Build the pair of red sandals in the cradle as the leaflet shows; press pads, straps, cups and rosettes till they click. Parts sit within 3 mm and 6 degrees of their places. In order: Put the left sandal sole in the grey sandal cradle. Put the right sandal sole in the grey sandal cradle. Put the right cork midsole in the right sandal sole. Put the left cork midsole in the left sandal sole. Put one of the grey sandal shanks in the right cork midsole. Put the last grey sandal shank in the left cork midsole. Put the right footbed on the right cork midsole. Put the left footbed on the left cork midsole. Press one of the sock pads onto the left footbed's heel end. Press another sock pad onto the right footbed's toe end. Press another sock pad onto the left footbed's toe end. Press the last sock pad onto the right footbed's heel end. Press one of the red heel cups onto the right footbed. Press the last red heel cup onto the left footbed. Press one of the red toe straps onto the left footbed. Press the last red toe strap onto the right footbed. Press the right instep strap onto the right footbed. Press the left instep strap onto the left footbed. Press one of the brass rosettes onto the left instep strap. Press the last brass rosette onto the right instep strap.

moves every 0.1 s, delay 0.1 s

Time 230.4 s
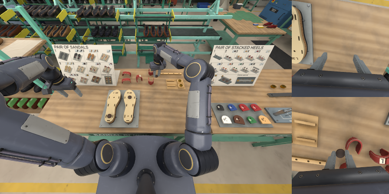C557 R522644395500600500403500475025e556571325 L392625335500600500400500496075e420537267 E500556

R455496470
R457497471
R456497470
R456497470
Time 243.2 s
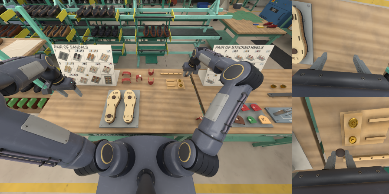C557 R583645397500598519400500501025e586564311 L392625335500600500400500496075e420537267 E500556

R458495466500500500500
R459496466
R459497466
R459497466
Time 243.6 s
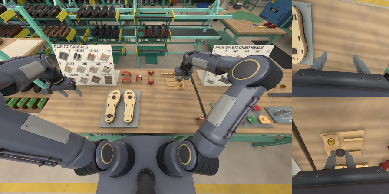C557 R565643383501598520400501501025e581553302 L392625335500600500400500496075e420537267 E500556

R458497465
R459497466
R457497466
R459497466
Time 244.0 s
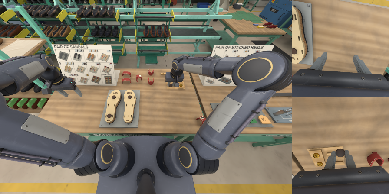C557 R546642368501598519400500501025e576545295 L392625335500600500400500496075e420537268 E500556

R458498465
R458498466e488494495
R458499466
R459499466
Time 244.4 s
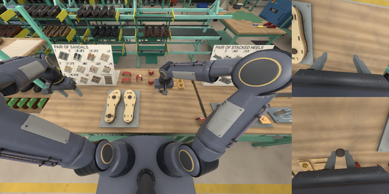C557 R527641354501598520400500501025e570542292 L392625335500600500400500496075e421537268 E500556

R459499465
R459499466
R459500466
R459500466
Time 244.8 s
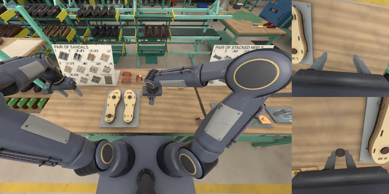C557 R509641339501598519400500501025e561539290 L392625335500600500400500496075e421537268 E500556

R458501465
R459501466
R461502468
R464503469
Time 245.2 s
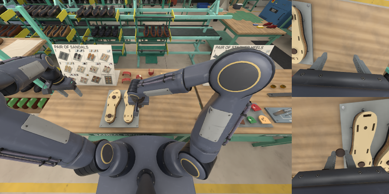C557 R490642324501598519400501501025e549539290 L392625335500600500400500496075e421537268 E500556

R471504475
R478503481
R486502488
R493502493
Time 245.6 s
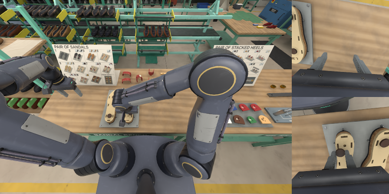C557 R477644314501598519400501501025e538540289 L392625335500600500400500496075e421537268 E500556

R497501496
R498500497
R499500498
hold
